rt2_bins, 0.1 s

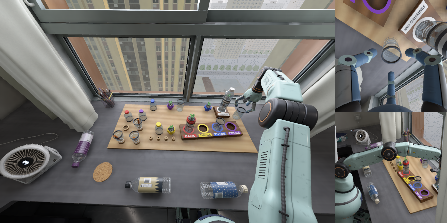R 608 -307 137, 6 -3 -100, 99 10 5, 72, tips 0 -44 147, 38 22 147, -38 22 146. Base. Camera 55 211 691, 67 1 -74, 2 -100 0

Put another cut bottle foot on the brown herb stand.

0 128 128 127 128 128 128 126 128 128 128 128 128 128 128 128 128 128 128 128
